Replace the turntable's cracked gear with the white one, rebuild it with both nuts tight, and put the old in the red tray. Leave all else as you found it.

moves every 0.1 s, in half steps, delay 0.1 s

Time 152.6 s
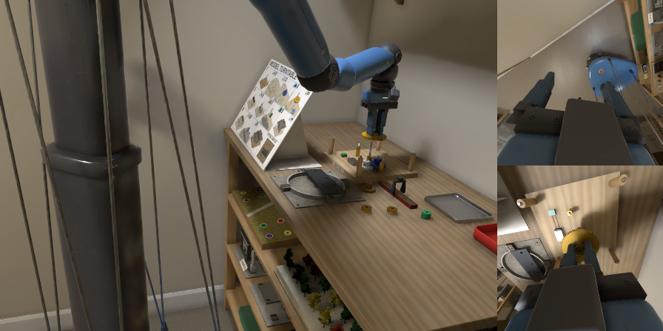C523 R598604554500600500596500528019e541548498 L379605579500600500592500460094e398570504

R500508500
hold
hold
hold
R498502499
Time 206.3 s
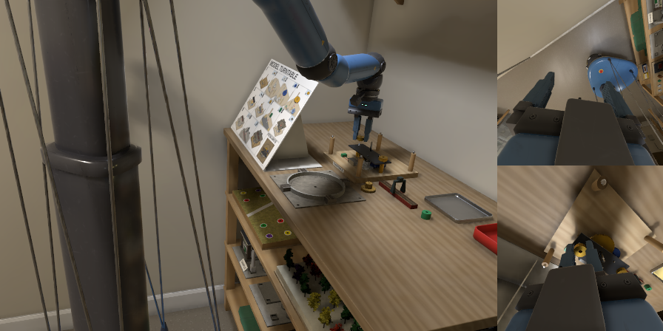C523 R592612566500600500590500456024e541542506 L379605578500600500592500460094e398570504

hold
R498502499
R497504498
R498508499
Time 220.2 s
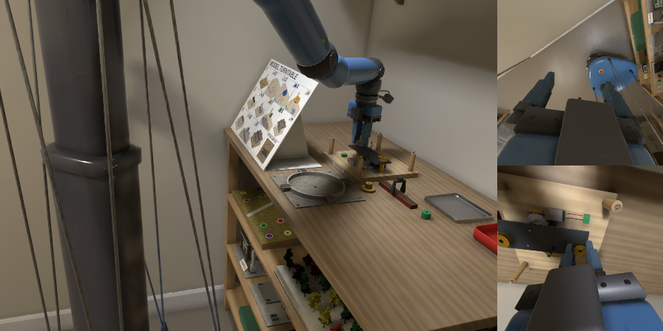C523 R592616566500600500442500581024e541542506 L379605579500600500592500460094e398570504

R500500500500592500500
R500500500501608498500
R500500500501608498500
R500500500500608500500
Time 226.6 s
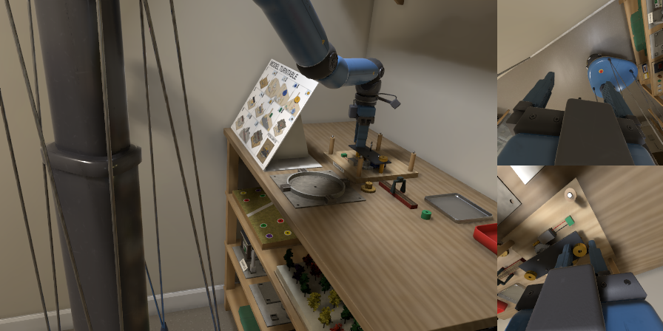C523 R592617566500600500498500600034e541542506 L379605579500600500592500460094e398570504

R501498498500400500467
R501498498500436500500
R498500499500476500500
hold
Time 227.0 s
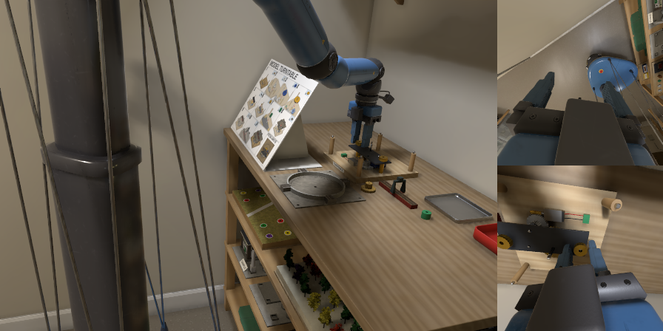C523 R592617566500600500443500582034e541542506 L379605579500600500592500460094e398570504

hold
R500500500500500500500
hold
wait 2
R500500500500544500500
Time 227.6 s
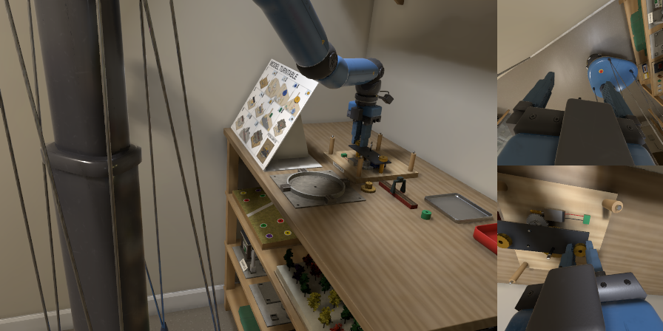C523 R592617566500600500442500582023e541542506 L379605579500600500592500460094e398570504

R500500500500590500500
R500500500500606500500
R500500500500606500500
R500500500500606500500
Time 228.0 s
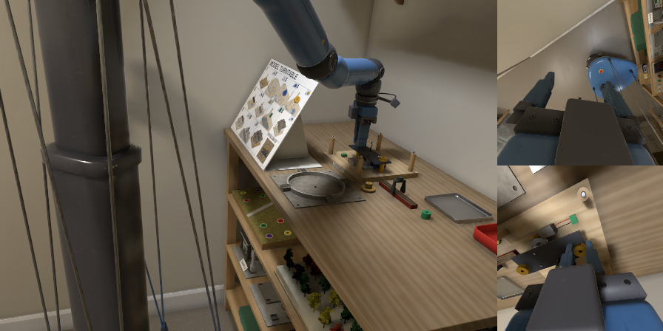C523 R592617566500600500502500600023e541542506 L379605578500600500592500460094e398570504

R500500500500608500500
R500500500500608500500
R500500500500606500500
R502500501500606500500
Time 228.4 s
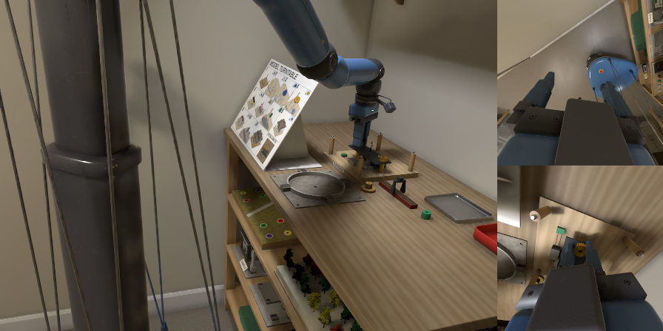C523 R592617566500600500574500567023e541542506 L379605578500600500592500460094e398570504

R502500501500608500500
R502500501500608500500
R502500501500606500500
R502500501500606500500
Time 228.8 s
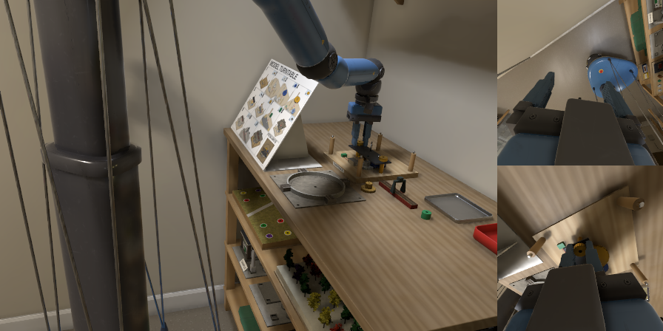C523 R592617566500600500600500492023e541542506 L379605578500600500592500460094e398570504

R502500501500606500500
R502500501500608500500
R502500501498608499500
R502500501498606499500
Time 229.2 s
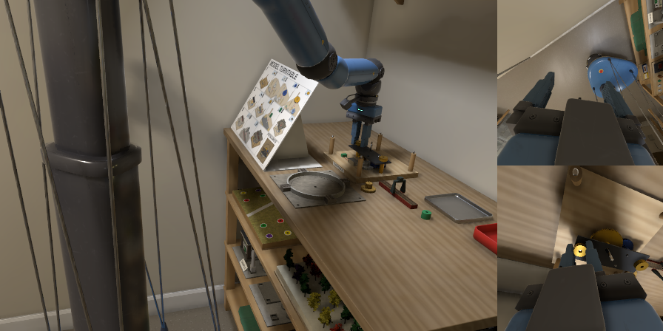C523 R592617566500600500563500422023e541542506 L379605578500600500592500460094e398570504

R502500501500606500500
R502500501501608498500
R502500501498608499500
R503500499500606500500
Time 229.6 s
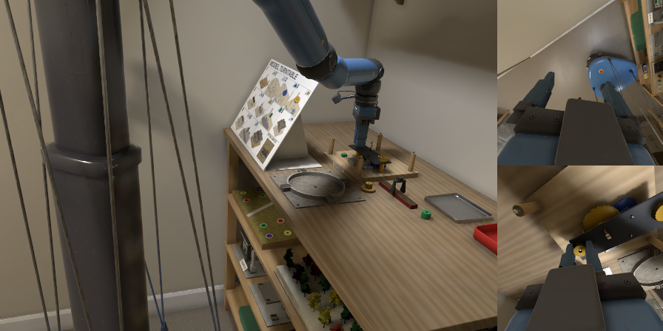C523 R592617566500600500486500401023e541542506 L379605579500600500592500460094e398570504

R503500499500606500500
R503500499500608500500
R503500499498602499500
R502500501500564500500
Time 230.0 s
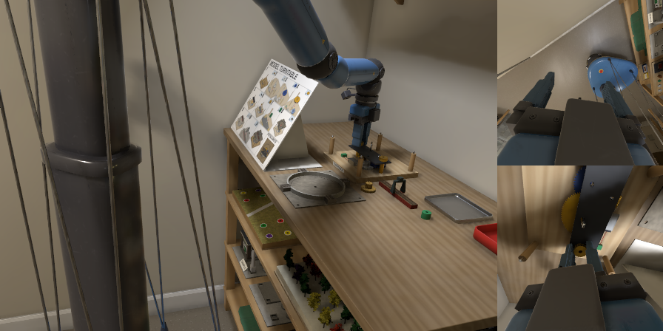C523 R592617566499600500419499441024e541542506 L379605579500600500592500460094e398570504

R501500503501522498500
hold
hold
R502500501500532500500
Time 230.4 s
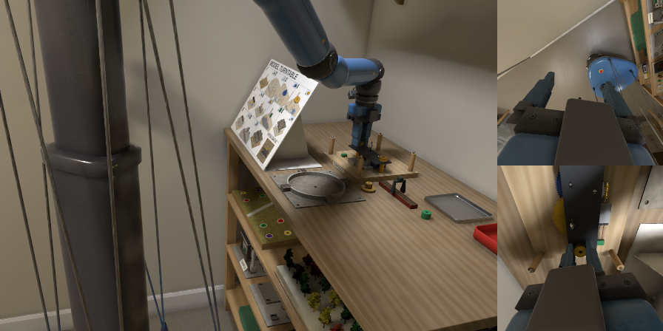C523 R592617565500600500410500457023e541542506 L379605578500600500592500460094e398570504

R502500501500562500500
R502500501501574498500
R502500501501576498500
R502500501500576500500
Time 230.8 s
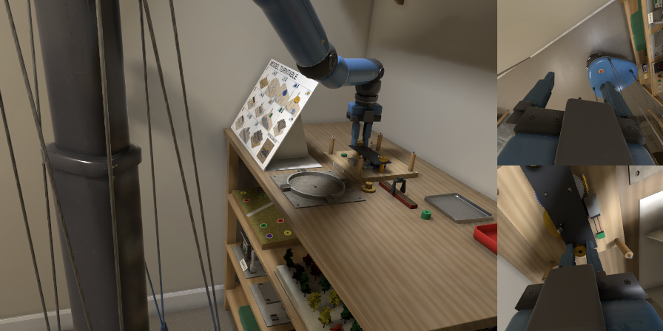C523 R592617566500600500400500499024e541542506 L379605579500600500592500460094e398570504

R500500500500570500500
R501500498500544500500
R501500498500516500500
hold
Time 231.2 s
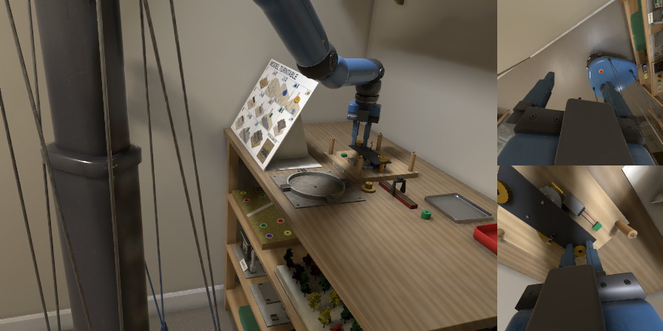C523 R592617566500600500407500537024e541542506 L379605579500600500592500460094e398570504

hold
R500500500500502500514
hold
hold
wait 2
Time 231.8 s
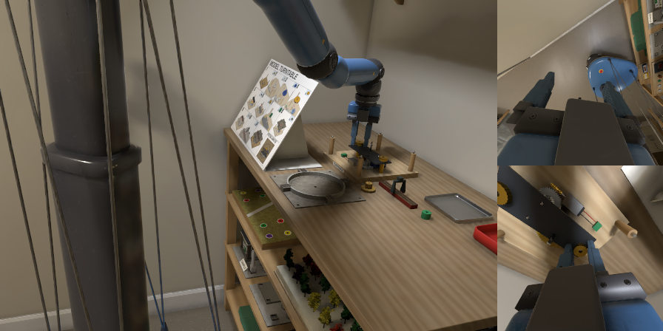C523 R592617566500600500408500538036e541542506 L379605579500600500592500460094e398570504

hold
R500492500
R500480500
R500466500
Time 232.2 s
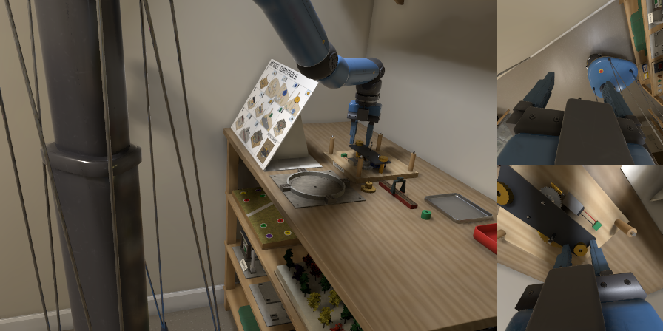C523 R592616566500600500408500538038e541542506 L379605579500600500592500460094e398570504

R500450500
R500446488
R505456470500498500500
R513470446500486500500
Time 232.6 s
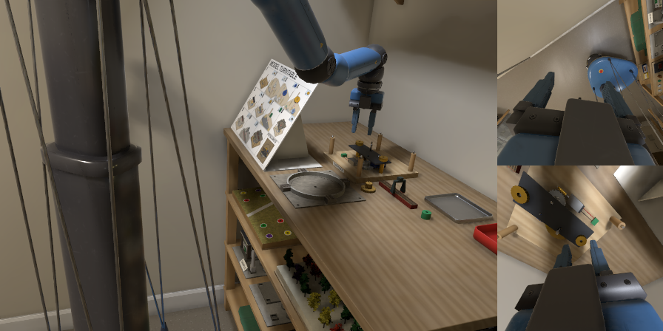C523 R592605564500600500408500538038e540544504 L379605579500600500592500460094e398570504

R520482420500464500500
R523490405499454502500
R522496398499456502500
R523500396498458499500
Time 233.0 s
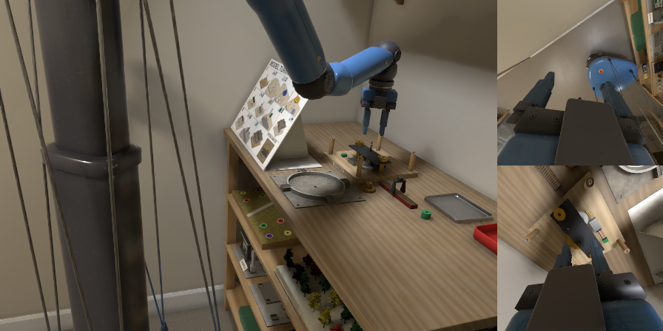C523 R597602546500600500401500513038e539551494 L379605579500600500592500460094e398570504

R522502398498458499500
R524500399500458500500
R524500399499460502500
R524502399497458501500
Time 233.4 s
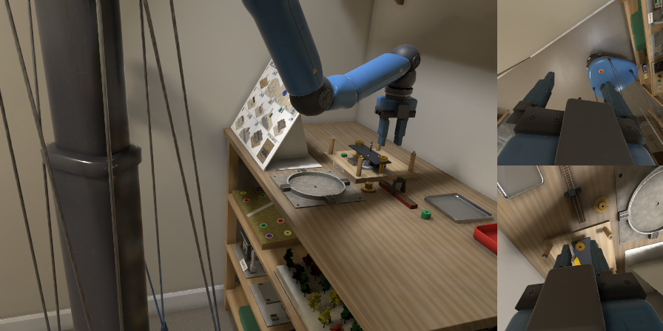C523 R602602524500600501402500481038e536558482 L379605579500600500592500460094e398570504

R524504399498456499500
R524508399500452500500
R522512398500448500500
R523518401500446500500
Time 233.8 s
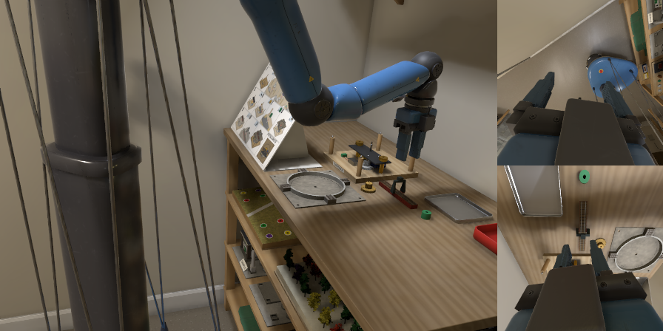C523 R607603501500600501414500448038e535561472 L379605579500600500592500460094e398570504

R521528404498450499500
R521538416498464499500
R516546430497482501500
R511548450
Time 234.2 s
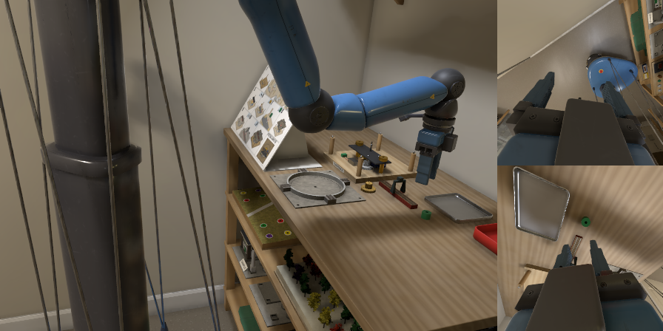C523 R612610481500600500435500424038e534562465 L379605578500600500592500460094e398570504

R507546471500500500500
R502538485
R502526494
R501512498
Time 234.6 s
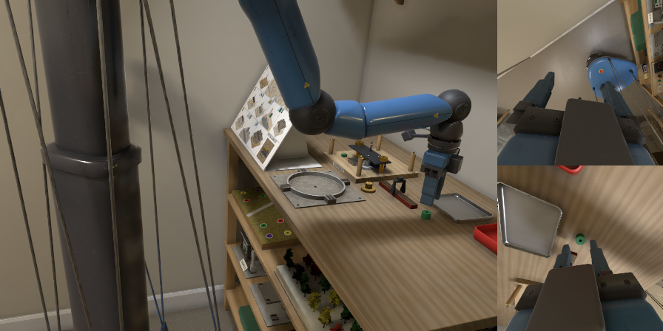C523 R613620475500600500435500424038e535562462 L379605579500600500592500460094e398570504

R500504500
hold
hold
hold
R499510502
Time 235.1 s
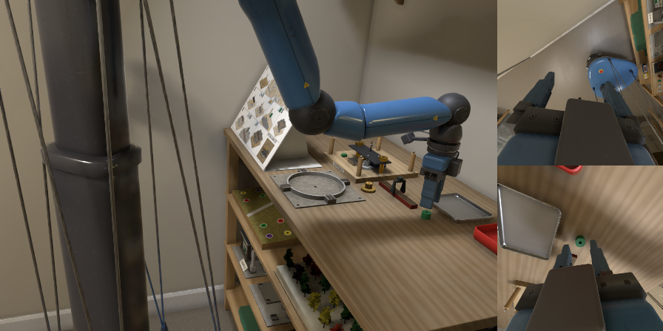C523 R613621475500600500435500424038e535562462 L379605579500600500592500460094e398570504

R499522502
R497532501
R500536500
R500530500
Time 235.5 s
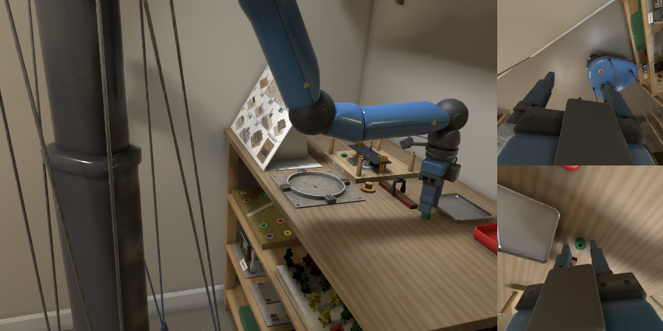C523 R613625475500600500435500424038e534562462 L379605579500600500592500460094e398570504

R500516500
R498506499
hold
R500500500500500500462
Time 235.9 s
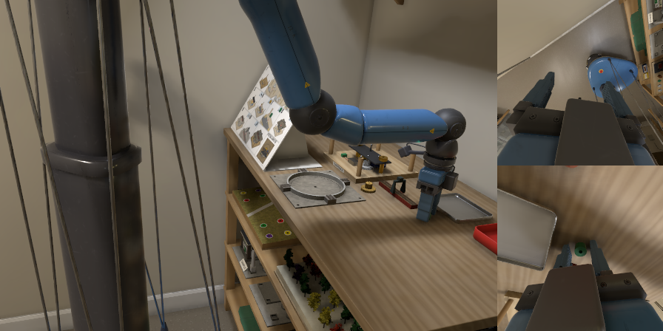C523 R613630475500600500435500424038e535562462 L379605579500600500592500460094e398570504

hold
hold
hold
hold
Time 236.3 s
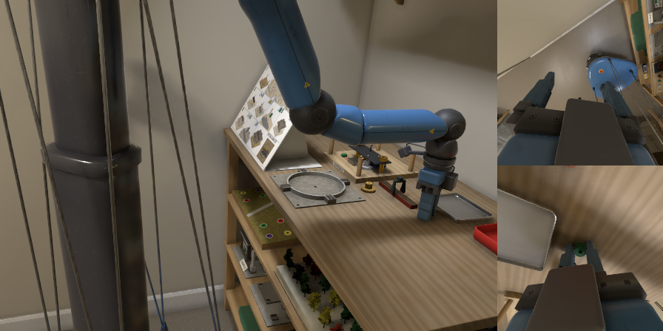C523 R613630476500600500435500424022e535562462 L379605579500600500592500460094e398570504

hold
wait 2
R500488500
R499472502
R497448508
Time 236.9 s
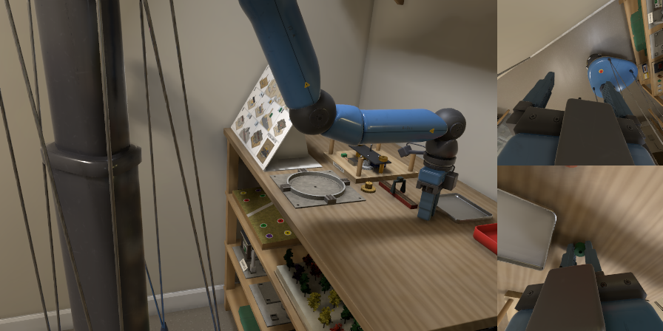C523 R613629476500600500435500424021e535562462 L379605579500600500592500460094e398570504

R495428518
R492420538500500500500
R490424553500494500500
R491442556500468500500
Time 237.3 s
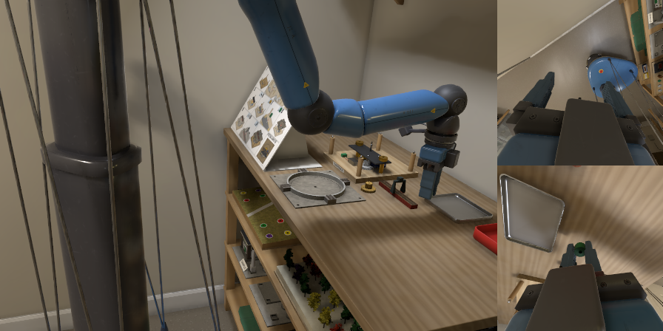C523 R612615480500600500435500424021e534562464 L379605578500600500592500460094e398570504

R490462553500440500500
R489472555500424500500
R490476560500418500500
R489482566499416502500
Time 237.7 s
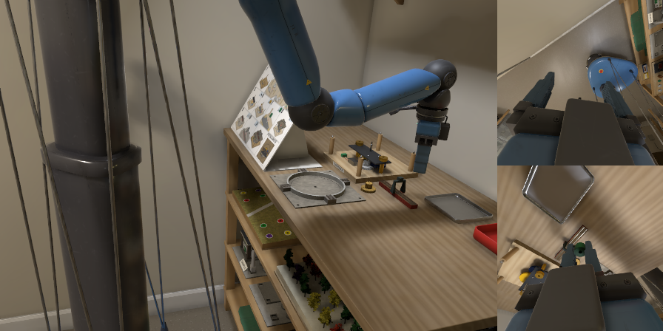C523 R610605492501600500469500405021e535562468 L379605579500600500592500460094e398570504

R485488571499416502500
R484490577502416501500
R483492582502416501500
R484498585500414500500
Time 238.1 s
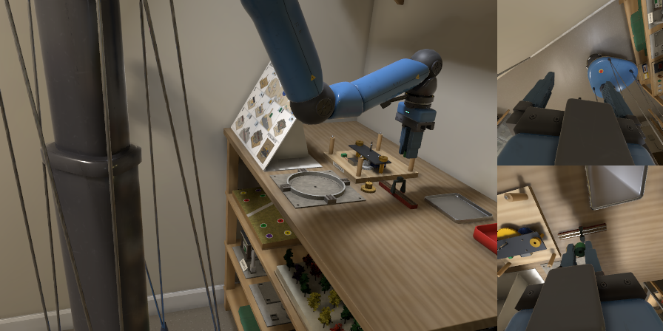C523 R607601508500600500533500406021e536560474 L379605579500600500592500460094e398570504

R485500587500414500500
R483500589502416501500
R482498591502416501500
R482500588501416498500
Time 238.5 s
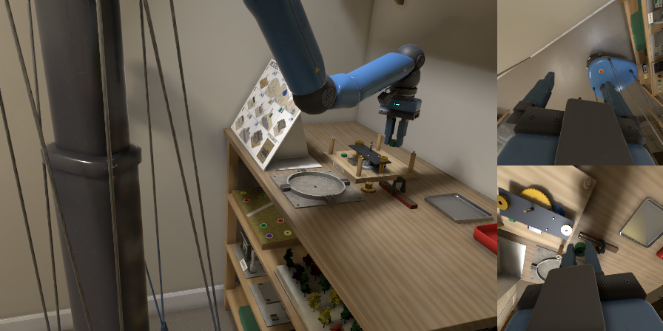C523 R603601527500600500583500445021e538556483 L379605579500600500592500460094e398570504

R484500580501416498500
R486504570502416501500
R488508559502424501500
R490516548500452500500
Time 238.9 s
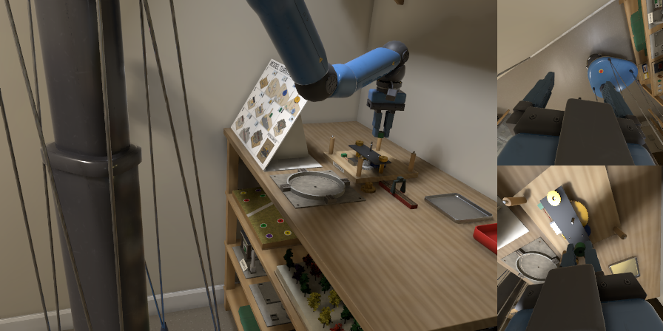C523 R600602545500600500600500506021e540551493 L379605579500600500592500460094e398570504

R492520538
R496520521
R498516506503500499500
R500508500
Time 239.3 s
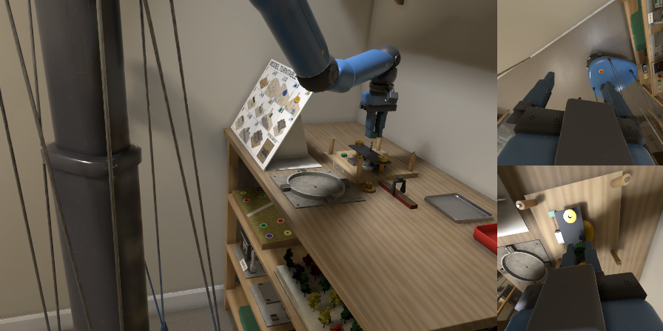C523 R598606554500600499596500527021e541548498 L379605579500600500592500460094e398570504

R501502498500500500500
hold
hold
hold
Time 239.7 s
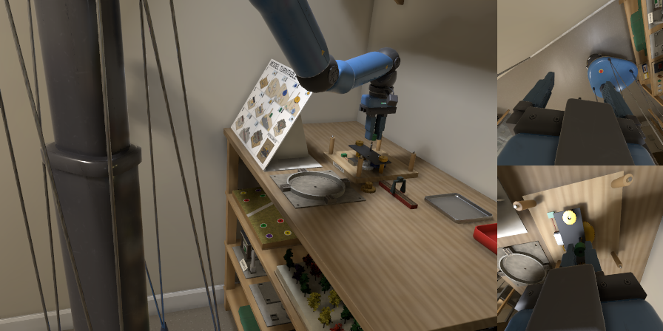C523 R598607554500600500596500528021e541548498 L379605578500600500592500460094e398570504

R498502499
R499504497500498500500
R499508497
R499510497
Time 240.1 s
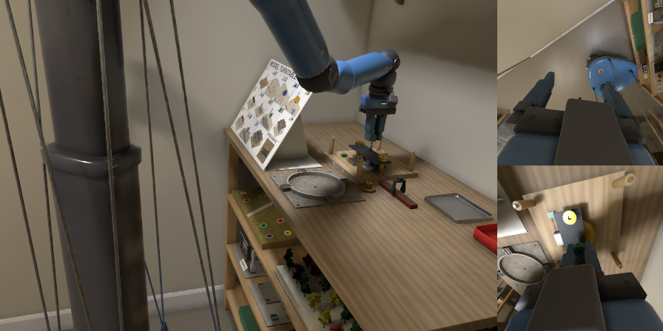C523 R598608554500600500596500528021e541548498 L379605579500600500592500460094e398570504

R500512500
R500512500
R499514497
R499510497
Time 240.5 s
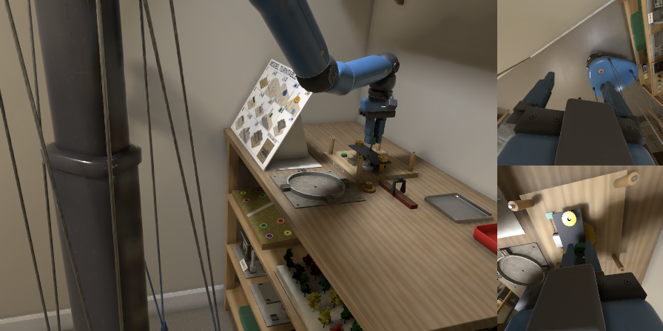C523 R598610554500600500596500528021e541548498 L379605579500600500592500460094e398570504

R499510497
R499512497
R499512497
R499510497
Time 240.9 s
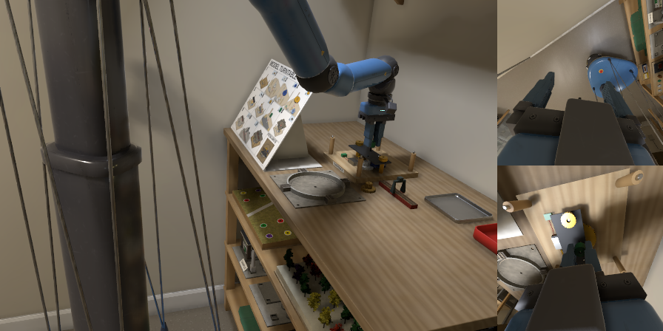C523 R598613554500600500596500528021e541548498 L379605579500600500592500460094e398570504

R499510497
R499512497
R499512497
R499510497
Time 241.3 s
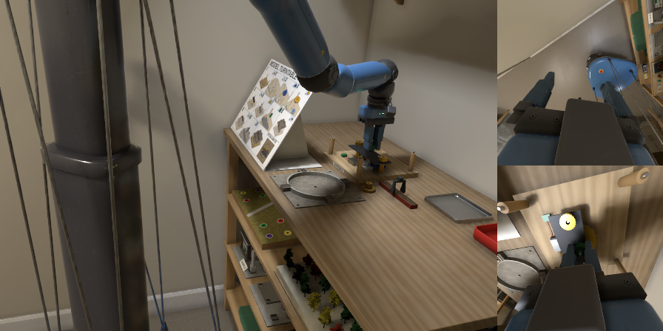C523 R598615554500600500596500528021e541548498 L379605579500600500592500460094e398570504

R499506497
hold
hold
R499500497500500500517
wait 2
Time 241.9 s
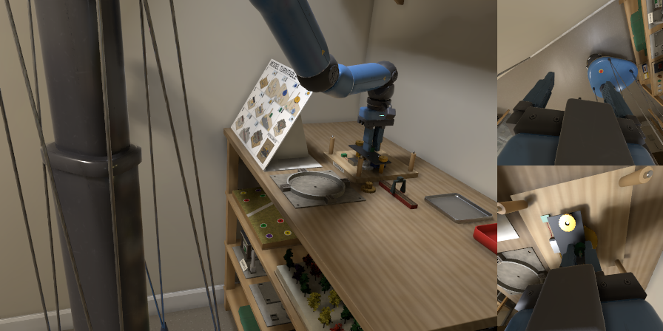C523 R598617554500600501596500528021e541548498 L379605579500600500592500460094e398570504

hold
hold
hold
R499494502
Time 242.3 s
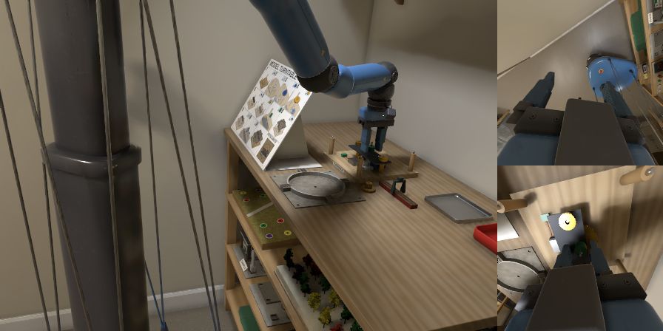C523 R598617553500600500596500528038e541548498 L379605578500600500592500460094e398570504

R499482502
R500468500
R500452500
R491450492
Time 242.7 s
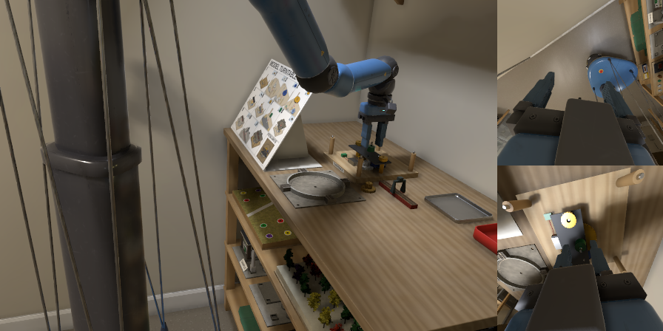C523 R598612553500600500596500528038e541548497 L379605579500600500592500460094e398570504

R471464479
R447482464499500502504
R427494451
R418500443
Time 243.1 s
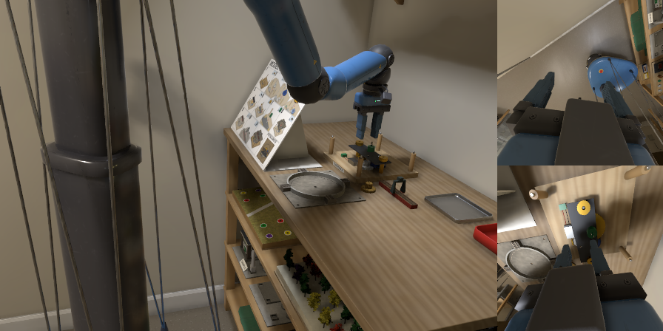C523 R590605548500600500596500528038e535554493 L380605579500600500592500460094e398570504

R414500441
R414500441
R413502440
R414504441
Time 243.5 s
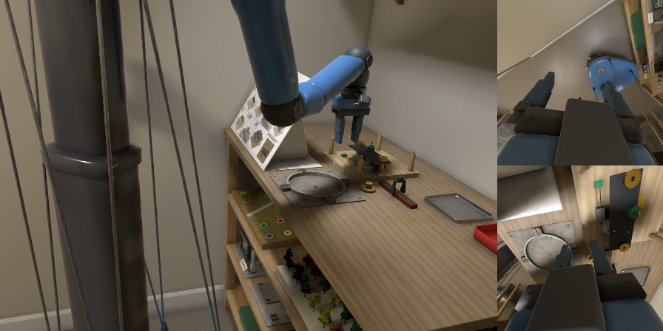C523 R571604535500600501596500528042e521564480 L379605578500600500592500460094e398570504

R414504441
R414506441
R416508439
R416512442
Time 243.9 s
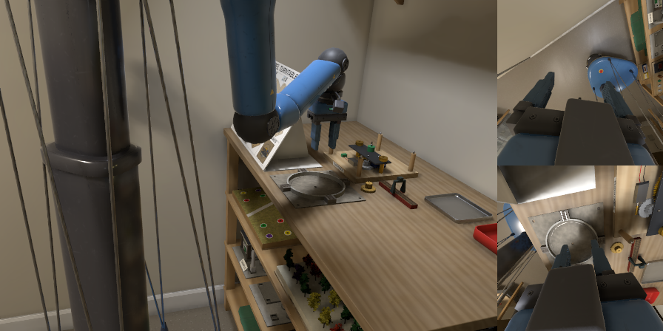C523 R553605522500600500596500528042e506569465 L379605579500600500592500460094e398570504

R418520443
R425528447500502500500
R437536457
R454540468
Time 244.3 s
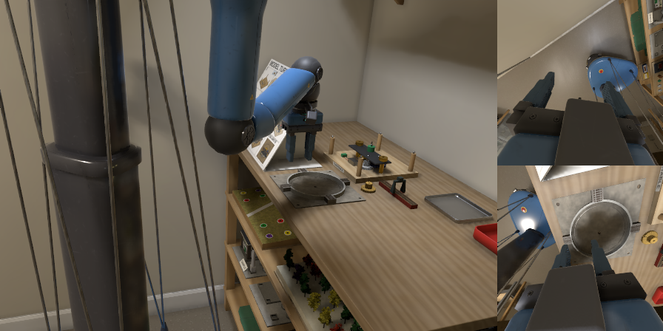C523 R535610510500600500596499528042e492569447 L379605578500600500592500460094e398570504

R471542479
R483538489
R493526496
R500514500
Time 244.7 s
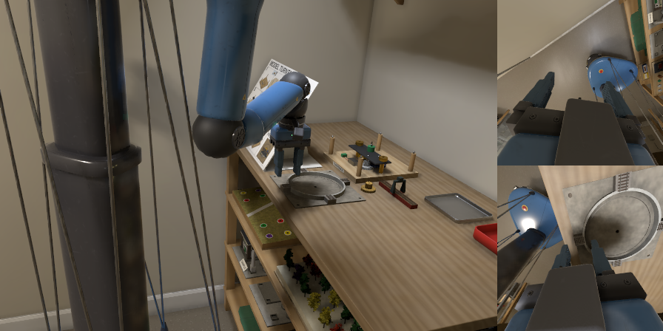C523 R529619506500600500596500528042e487568438 L379605578500600500592500460094e398570504

hold
R500500500
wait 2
R500510500
R500522500
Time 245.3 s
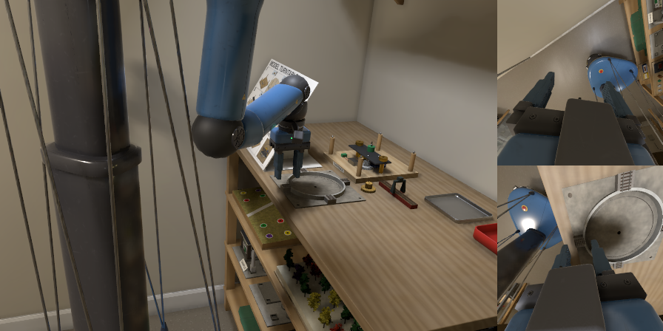C523 R529620506500600500596500528042e487567438 L379605578500600500592500460094e398570504

R501532498498498499500
R500536500
R500530500
R500518500
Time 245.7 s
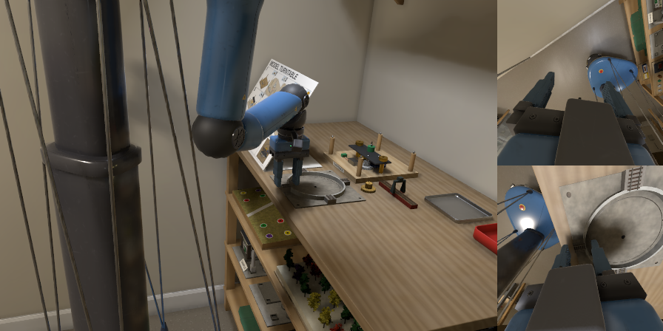C523 R529626506500600500596500528042e487567438 L379605579500600500592500460094e398570504

hold
hold
R500500500500500500460
R500500500500500500460
R500500500500500500460
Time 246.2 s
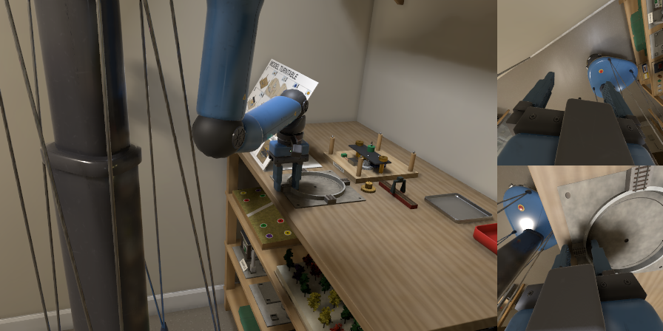C523 R529629506501600500596500528042e487567438 L379605579500600500592500460094e398570504

R500500500500500500464
hold
hold
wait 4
R500488500
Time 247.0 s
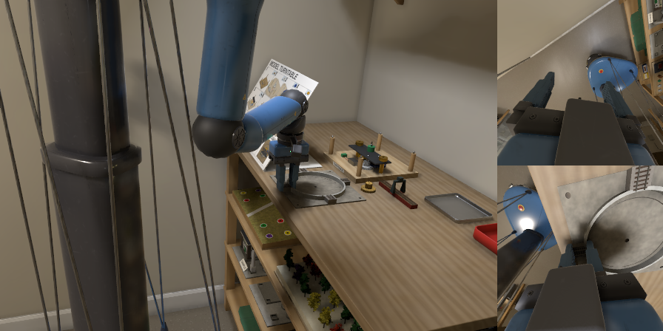C523 R529629506501600500596500528025e487567438 L379605579500600500592500460094e398570504

R501474498
R503448499
R504426500500500500500
R514414500
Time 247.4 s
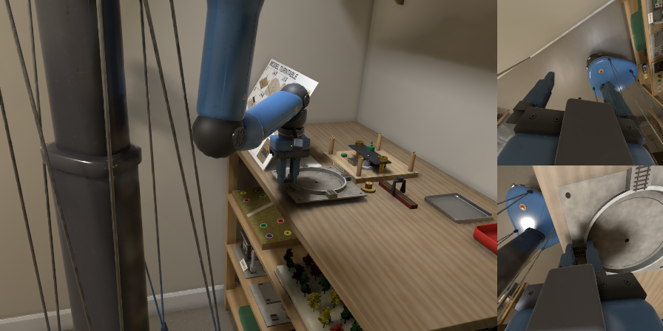C523 R529623506500600500596500528025e487568438 L379605579500600500592500460094e398570504

R529418499
R548440502
R567466507
R584484513
